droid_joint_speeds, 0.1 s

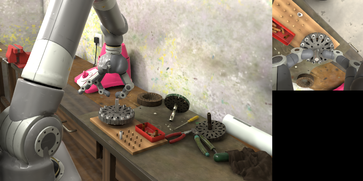R joints -31 24 21 99 -29 69 -101, 420 407 147, 0 0 -100, -75 66 0, 21, tips 0 -23 158, 30 123 158, 0 21 160, -30 123 158. Torso joints 632. Camera -4 -672 611, 41 84 -35, 91 -42 5

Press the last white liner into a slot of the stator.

[0.36, -0.38, -0.03, 0.73, 0.32, -0.57, 0.03, 0.86, 0.000, 0.000, 0.000, 0.000, 0.000, 0.000, 0.000, 0.000, 0.000, 0.000, 0.000, 0.000, 0.000]
